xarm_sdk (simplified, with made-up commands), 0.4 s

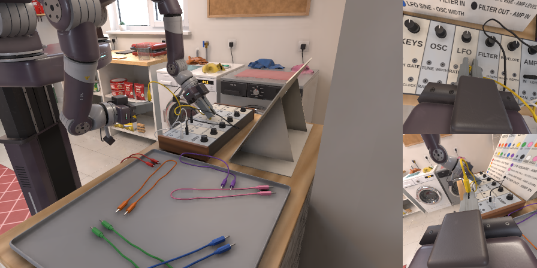R 352 -70 1023, 56 82 -10, 82 -57 -1, 2. L 529 119 933, 61 -25 -75, -38 -92 0, 10. Base. Camera 655 -826 1286, -16 89 -42, 99 16 -3
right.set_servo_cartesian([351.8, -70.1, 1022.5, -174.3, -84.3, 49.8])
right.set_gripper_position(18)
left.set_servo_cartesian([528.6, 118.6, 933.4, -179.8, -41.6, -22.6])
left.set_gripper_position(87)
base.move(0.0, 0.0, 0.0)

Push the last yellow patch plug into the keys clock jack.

right.set_servo_cartesian([353.4, -69.6, 1022.3, -173.9, -84.3, 49.5])
right.set_gripper_position(0)
left.set_servo_cartesian([529.2, 118.8, 935.4, -179.8, -40.9, -22.6])
left.set_gripper_position(0)
base.move(0.0, 0.1, 0.0)
